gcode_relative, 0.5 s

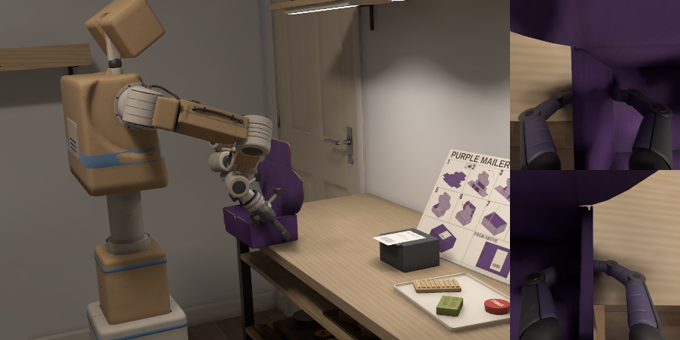R 455 -128 855, 61 -5 -79, -3 -100 4, 4, tips 0 -20 128, 0 0 131. L 447 87 862, 46 -2 -89, 2 -100 3, 41, tips 0 30 131, 0 -28 131. Base. Camera -340 -1933 1458, 36 91 -19, 93 -37 -6

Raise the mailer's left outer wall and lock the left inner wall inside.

T1 G91 G1 X0.0 Y0.0 Z0.0 A0.0 B0.0 C0.0 S0.0
T2 G91 G1 X0.6 Y1.8 Z-0.7 A0.5 B-0.3 C0.2 S34.6
T2 M100 (thumb) 0.0 0.0 -1.0
T2 M100 (index) 0.0 5.6 0.4
